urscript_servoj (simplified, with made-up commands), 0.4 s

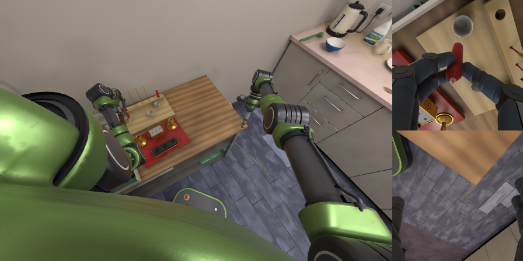R joints -12 61 14 9 -114 13, 664 -77 169, 0 0 -100, 100 0 0, 126, tips 0 -75 146, 12 74 147, -12 74 147. L joints 53 18 89 24 -74 143, 445 636 162, 1 1 -100, 96 28 1, 5, tips 0 11 144, 12 -11 146, -12 -11 146. Torso joints 705. Base. Camera 95 25 911, 44 17 -88, 35 -94 0
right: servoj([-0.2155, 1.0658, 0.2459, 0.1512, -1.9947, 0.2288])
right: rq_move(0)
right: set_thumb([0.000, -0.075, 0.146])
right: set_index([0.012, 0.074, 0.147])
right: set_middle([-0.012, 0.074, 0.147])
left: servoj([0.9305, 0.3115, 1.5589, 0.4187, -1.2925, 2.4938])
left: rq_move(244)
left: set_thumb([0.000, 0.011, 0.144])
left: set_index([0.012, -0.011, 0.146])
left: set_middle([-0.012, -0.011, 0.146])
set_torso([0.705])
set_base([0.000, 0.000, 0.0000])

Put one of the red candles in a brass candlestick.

left: servoj([0.9434, 0.0655, 1.9945, 0.4412, -1.5023, 2.5162])
left: rq_move(255)
left: set_thumb([0.000, -0.014, 0.129])
left: set_index([0.012, 0.009, 0.136])
left: set_middle([-0.012, 0.009, 0.136])
set_base([0.000, 0.000, -0.0002])
